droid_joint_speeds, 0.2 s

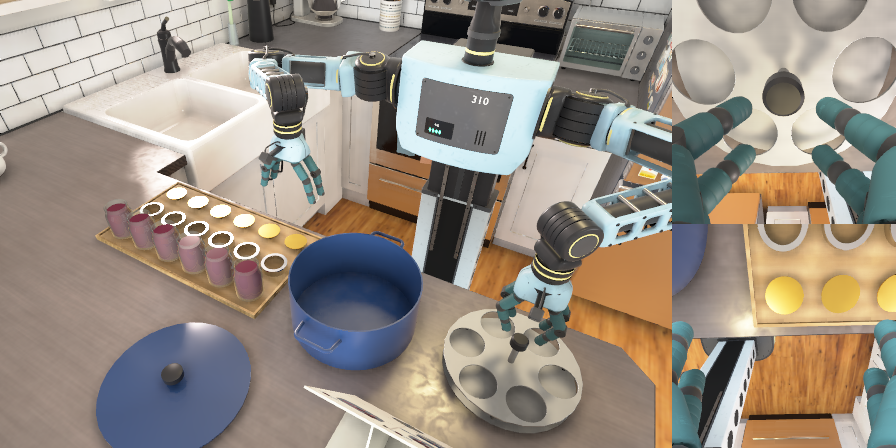R joints 77 80 -66 129 -84 101 -39, 362 -296 192, 0 0 -100, -4 -100 0, 112, tips 19 -66 131, 19 66 131, -19 66 131, -19 -66 131. L joints 104 61 -109 111 -86 81 -44, 447 253 124, 0 0 -100, -5 -100 0, 40, tips 19 28 131, 19 -28 131, -19 -28 131, -19 28 131. Torso joints 787. Base. Camera 1036 180 754, -68 -36 -64, -48 88 1

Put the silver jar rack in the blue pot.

[0.00, 0.00, 0.00, 0.00, 0.00, 0.00, 0.00, 0.00, 0.000, 0.000, 0.000, 0.000, 0.000, 0.000, 0.000, 0.000, 0.000, 0.000, 0.000, 0.000, -0.11, -0.01, -0.04, -0.02, -0.09, -0.11, 0.01, 0.64, 0.000, 0.000, 0.000, 0.000, 0.000, 0.000, 0.000, 0.000, 0.000, 0.000, 0.000, 0.000, 0.000, 0.000, 0.000, 0.00]
